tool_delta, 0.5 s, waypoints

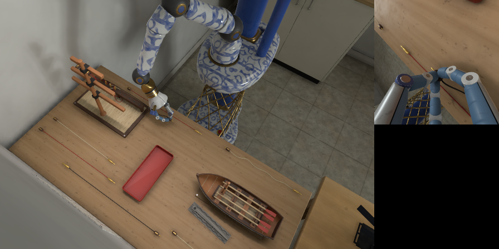R -25 1100 619, 48 82 -32, -69 57 45, 3, tips 0 -5 143, 12 4 145, -11 3 145. Base. Camera 1152, 5 88 47, 100 -6 0

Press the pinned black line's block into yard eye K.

R495482446497508515497t500503499i478496488m522496488 B500500500
